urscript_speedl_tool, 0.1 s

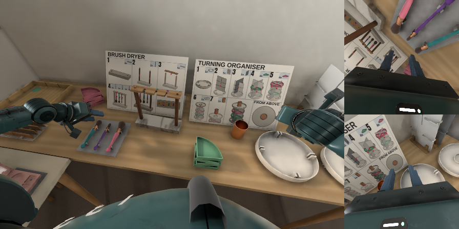R 405 363 342, 45 57 68, 83 2 -56, 37. L -325 460 436, 29 75 60, -89 45 -13, 42. Base. Head 10 46. Camera 575, 0 72 70, 100 0 0

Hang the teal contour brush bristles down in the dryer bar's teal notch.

speedl(in_tool([0.000, 0.000, 0.000, 0.00, 0.00, 0.00]), a=5) # right
rq_move(169) # right
speedl(in_tool([0.026, 0.081, 0.012, -0.17, -0.35, 0.59]), a=5) # left
rq_move(158) # left
set_base([0.000, 0.000, 0.00])
set_head([0.00, 0.00])
